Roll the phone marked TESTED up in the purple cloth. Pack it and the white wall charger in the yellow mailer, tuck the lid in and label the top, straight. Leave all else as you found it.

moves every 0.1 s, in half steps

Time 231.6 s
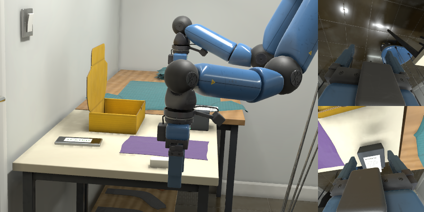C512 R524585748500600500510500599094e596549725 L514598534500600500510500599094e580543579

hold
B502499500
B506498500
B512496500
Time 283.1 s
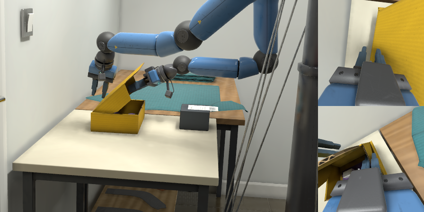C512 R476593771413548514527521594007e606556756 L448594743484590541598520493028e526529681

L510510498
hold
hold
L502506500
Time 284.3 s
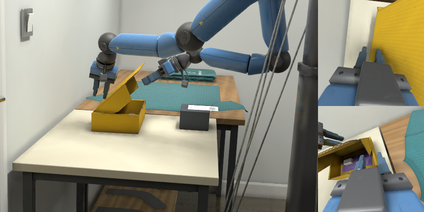C512 R490585776416555501515521596038e616554751 L449594743484590542598521493028e527530680

R505474536435506469500
R502474530431508466500
R502474522429508467500
R503472514429508467497
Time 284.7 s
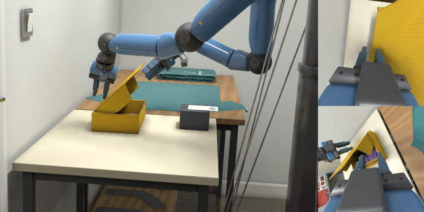C512 R491579781431566472530562573038e599557754 L449595743484590542598520493028e527530680

R501470506428508465500
R502468498428506465500
R500466490429506467500
R499464482431508466500
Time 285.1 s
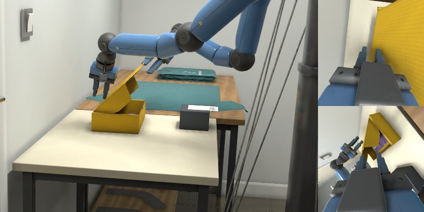C512 R491571780445558440552580530035e585556765 L449595743484590541598520493028e527530680

R498464476433508468500
R497468474442506472500
R496476478456504480500
R497484484471502487500
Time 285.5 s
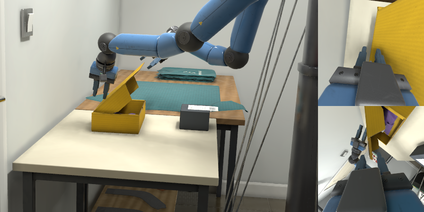C512 R490565775452541423567574497035e579555769 L449595743484590541598520493028e527530680

hold
R500498498498500498500
hold
hold
R489508484501500504500
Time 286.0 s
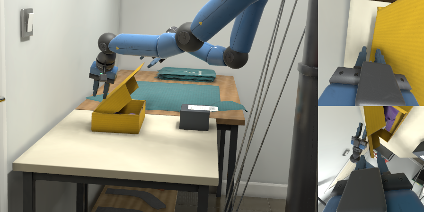C512 R490565774452539421569573495035e579555770 L449595743484590542598520493028e527530680

R477516466501498508488
R469522453500498512500
R464524448502500520478
R471522457502500534500
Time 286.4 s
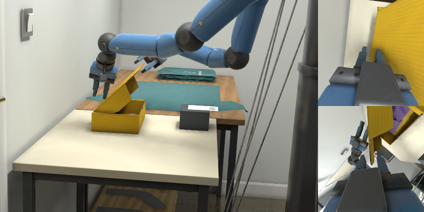C512 R485568766450536421563578496035e580555767 L449595743484590542598520493028e527530680

R482516471503500548500
R493510487502500557500
R501510496503500560500
R502510498504502562497
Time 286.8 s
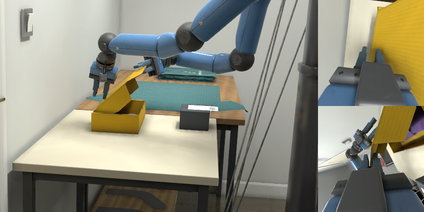C512 R483572761440514421525597498016e584556763 L449595742484590541598521493028e527530680

R500512498504502564500
R498512498504502564500
R498512498503502560500
R498510498503500550500
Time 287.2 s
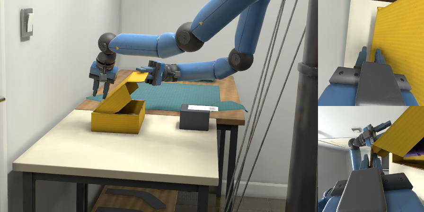C512 R483574761439487422479598501015e582556765 L449595742484590541598521493028e527530680

R498508498503500536531
hold
R500502498500500500500
R503498506499500486500
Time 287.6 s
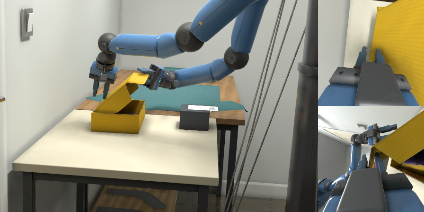C512 R483575760441479422465594502032e579555767 L449595742484590541598521493028e527530680

R511496514499500476500
R519494527499500460500
R527488538495500442500
R538480552496500434500
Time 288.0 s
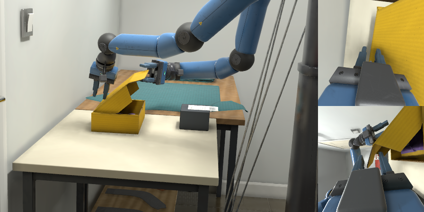C512 R487574766438497422495600500046e585556764 L449595742484590541598520493028e527530680

R546476550502500435505
R545482504529500458500
R538490452559498487510
R529494427574496504500
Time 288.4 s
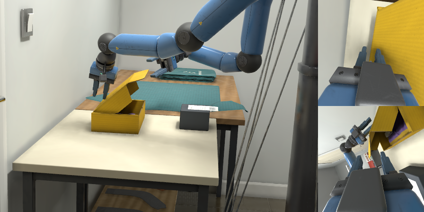C512 R497570767441534427526594522056e592557758 L449595743484590541598520493028e527530680

R519494425579494512505
R508494433582492513500
R502492445582492513505
R494490458582492515500
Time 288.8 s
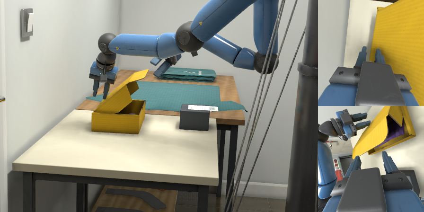C512 R499569752439566456516565574066e606556752 L449595742484590542598520493028e527530680

R486490470580492515505
R480488479574494513500
R475488486565496512500
R478488492550496509500
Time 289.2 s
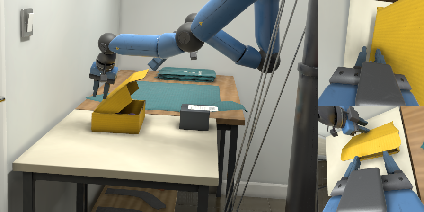C512 R495566747433574493508516598071e607556758 L449595742484590541598520493028e527530680

R485492497534498506500
R492496501517500503500
hold
hold
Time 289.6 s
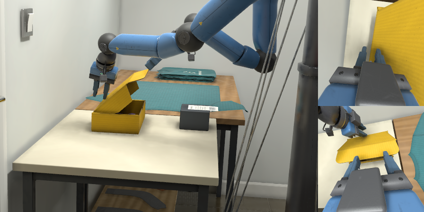C512 R493565746430572505506500600071e605556759 L449595742484590541598520493028e527530680

hold
hold
R496514501
R490524500
R488520500
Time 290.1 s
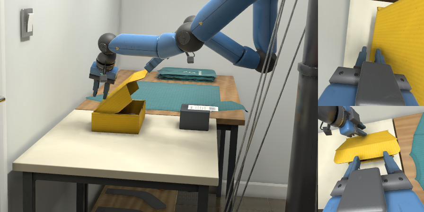C512 R492568746431572505507500600071e605556759 L449595742484590541598520493028e527530680

R488516500
R494518501499500506500 L504506499
R498522500500500512500 L506508499
R500526500501500518500
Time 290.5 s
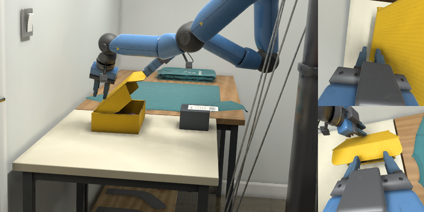C512 R491572746428569504507500600070e608556760 L449595742484589542598521493027e528531680

R500530500502500520500 L506508501
R500534500501500518500 L506510501
R498536500501500516500
R494540501
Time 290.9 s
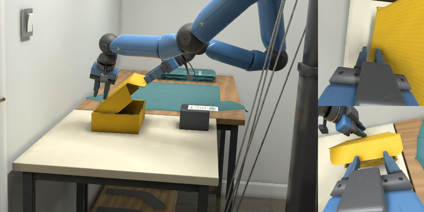C512 R492578746419558505507500600070e616554762 L449595742483589542597521493027e528531680

R488542500501500504500 L506510499
R482540501501500504500
R480540502 L506510499
R480536502 L506512501
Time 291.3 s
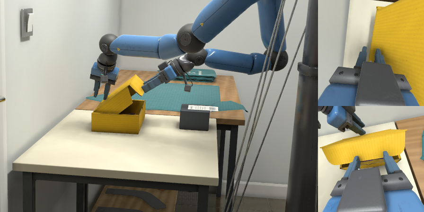C512 R490587746418557505506500600070e616554762 L449595742484589542597521493027e528531680

R480530502 L506512501
R484526501500500498500 L506512501
R488524500500500492500 L508514500
R492524500499500484500 L508514500
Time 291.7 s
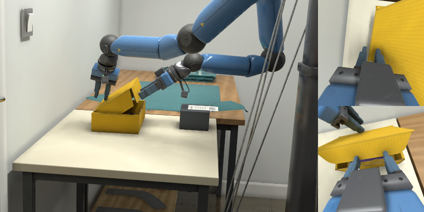C512 R487593746419559505506500600071e613555761 L450596742483589542597521493027e529532680

R496524501498500478500 L508516500
R498520500498500478500 L508518500
R498518500498500480500 L508518499
R496510501499500486500
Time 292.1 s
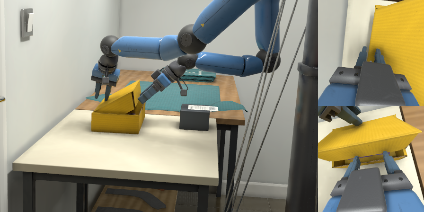C512 R488598746429570504506501600071e607556759 L450597742483589542597521493027e529532680

hold
R494500501
hold
hold
R494500501 L506514501
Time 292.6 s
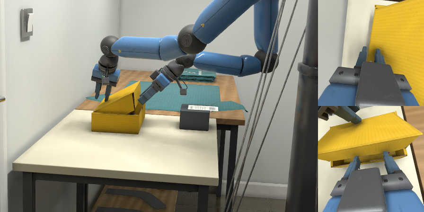C512 R488598746431572504506500600071e606556759 L450597742484589542597521493027e529532680

R494502501 L506516501
R496508501500500498500 L508518500
R498514500499500494500 L508518500
R500514500499500492500 L508518499
